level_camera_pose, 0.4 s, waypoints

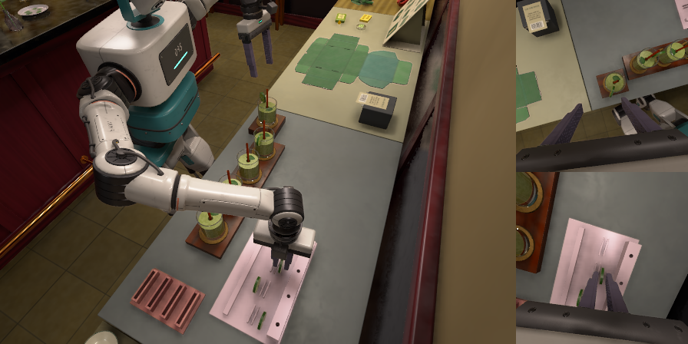R 41 714 291, 0 100 0, 96 0 -29, 18. L -1 536 937, 14 98 -10, -55 0 -84, 92. Camera 760, -2 77 64, 100 3 0
R510678323500600500596500471018 L500634484514598490445500416092

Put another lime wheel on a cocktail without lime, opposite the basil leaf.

R510678323500600500596500471007
